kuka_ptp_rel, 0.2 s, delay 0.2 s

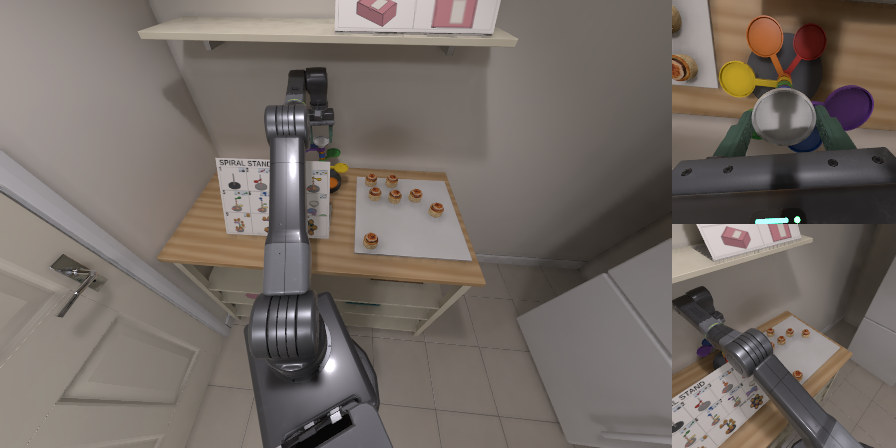R joints 21 70 14 0 95 -3, 739 -337 1075, 0 -1 -100, 32 95 -1, 68. Torso joints 541. Base. Head -24 50. Camera -95 -34 1578, 58 -26 -77, -41 -91 0

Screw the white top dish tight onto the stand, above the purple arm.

PTP_REL {A1 0.09, A2 -0.03, A3 0.05, A4 0.26, A5 -0.05, A6 22.36}
GRIP(63.1)
